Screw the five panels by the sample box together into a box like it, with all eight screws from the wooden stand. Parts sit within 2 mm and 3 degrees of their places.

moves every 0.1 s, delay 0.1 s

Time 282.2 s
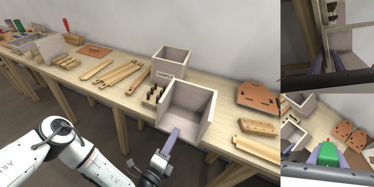C543 R609541323500592539600500499042e634520240 L537623323559500581500400500036e444576293 E500543

L483479485496512498500e468472511
L487461499493502497500
L488452507491496497500
L488449508490495497500
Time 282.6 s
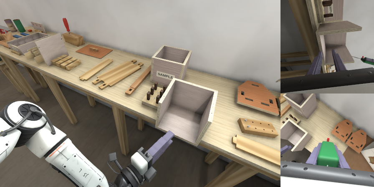C543 R609541323501592539600500499042e634520240 L529614316573502569498400506036e429565298 E500543

L488449509489494497500e481463505
L488449510489493497500e484462503
L488450512486490496500e487464501
L489452515483487496500e492463501
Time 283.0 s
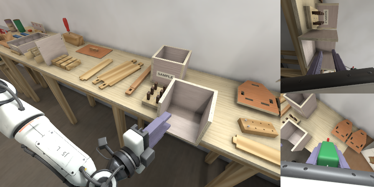C543 R609541323501592539600500499042e634520240 L525594319567511573494402520036e419548300 E500543

L491459517479484497500
L492468518476482497500
L493478518475480497500
L493486517474479498500
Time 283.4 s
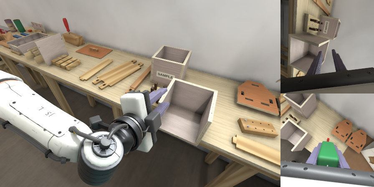C543 R609541323501592539600500499042e634520240 L520574326552530580482412544036e418533300 E500543

L492492515474479499500
L490495513474480499500
L488497512474480499500
L486498511473480499500
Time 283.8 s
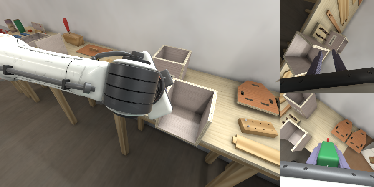C543 R609541323501592539600500499042e634520240 L517568334529560575463435566036e425525301 E500543

L485499510473480499500
L485500509474480499500
L485500508474480499500
L485500508474481499500
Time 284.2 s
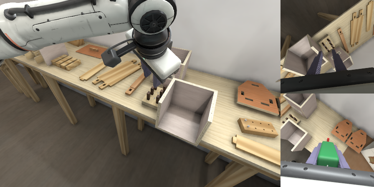C543 R609541323501592539600500499042e634520240 L510567339508588546437469571036e431523302 E500543

L486500508476481500500
L487499507478483500500e522495500
L490498506483487500500e518491498
L493498504489491500500e513493498
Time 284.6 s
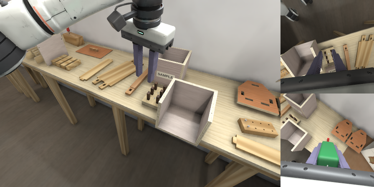C543 R609541323501592539600500499042e634520240 L504567342500599510419494558036e440522302 E500543

L497499502495495500500
L499500501
hold
hold
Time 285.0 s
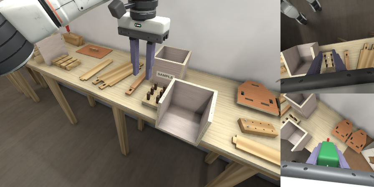C543 R609541323501592539600500499042e634520240 L503566343500600499414500551036e444520301 E500543

hold
hold
L499500501
hold
hold
L500500500
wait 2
B500500502
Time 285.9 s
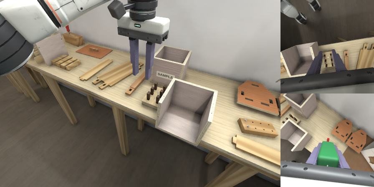C543 R609541323501592539600500499042e634520240 L502567344500600500414500551036e444520301 E500543

B501500508
B503500516
B505500525
R499499501 B506500533
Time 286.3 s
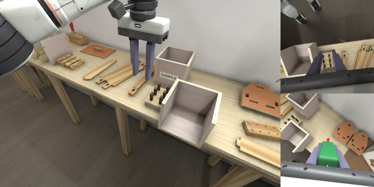C543 R609541323500592539600500499042e634520240 L502567344500600500414500551036e444520302 E500543

B507500540
R499499500 L499500500 B508501547
R499499500 B510501554
L498501500 B511501561
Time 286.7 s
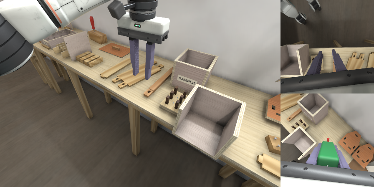C543 R609541323500592539600500499042e634520237 L502567344500600500414500551036e446520302 E500543

B511500566
R499499500 L499500500 B512500570
B513501574
B513501577
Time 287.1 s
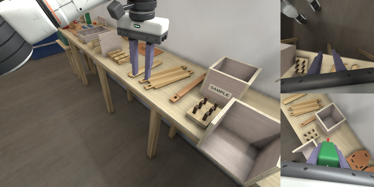C543 R608541324500592539600500499042e635520235 L502567344500600500414500551036e446520302 E500543

B514501579
B514501580
B514501581
B514501580
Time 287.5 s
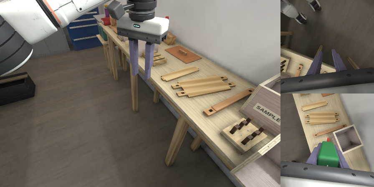C543 R608541324501592539600500499042e635520235 L502567344500600500414500551036e446520302 E500543

B514501579
B513501576
B512501573
B512501569
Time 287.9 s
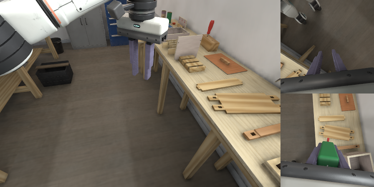C543 R608541324501592539600500499042e635520235 L502567344500600500414500551036e446520302 E500543

B511501564
B510501559
B509500553
L500499499 B508500546
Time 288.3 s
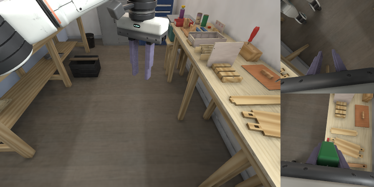C543 R608541324501592539600500499042e634520240 L502567344500600500414500551036e444520301 E500543

R501499499 B507500538
B506500530
L501500500 B504500522
B502500514
